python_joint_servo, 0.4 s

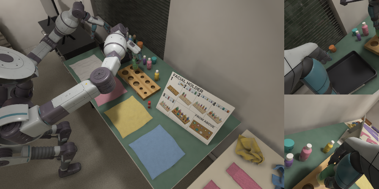R joints 136 -3 -93 60 -113 109 -67, 879 148 160, 0 0 -100, 57 -82 0, 35, tips 22 28 153, 30 83 154, 6 84 154. L joints 89 64 -17 109 66 -99 25, 709 459 238, 0 0 -100, -100 0 0, 119, tips 22 14 152, 30 -130 154, 6 -130 154. Torso joints 272. Base. Camera 506 -806 1054, 25 55 -80, 91 -42 -1
right.servo_j([2.382, -0.056, -1.618, 1.055, -1.976, 1.895, -1.176])
right.gripper.move(0.035)
right.move_thumb(0.022, 0.028, 0.153)
right.move_index(0.030, 0.083, 0.154)
right.move_middle(0.006, 0.084, 0.154)
left.servo_j([1.559, 1.117, -0.301, 1.909, 1.160, -1.719, 0.439])
left.gripper.move(0.119)
left.move_thumb(0.022, 0.014, 0.152)
left.move_index(0.030, -0.130, 0.154)
left.move_middle(0.006, -0.130, 0.154)
torso.move(0.272)
base.move(0.000, 0.000, 0.000)

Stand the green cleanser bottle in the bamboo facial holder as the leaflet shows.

right.servo_j([2.345, -0.219, -1.633, 0.832, -1.972, 1.942, -1.082])
right.gripper.move(0.020)
right.move_thumb(0.024, 0.043, 0.150)
right.move_index(0.030, 0.072, 0.152)
right.move_middle(0.006, 0.079, 0.152)
left.servo_j([1.553, 1.117, -0.301, 1.911, 1.157, -1.714, 0.440])
torso.move(0.276)
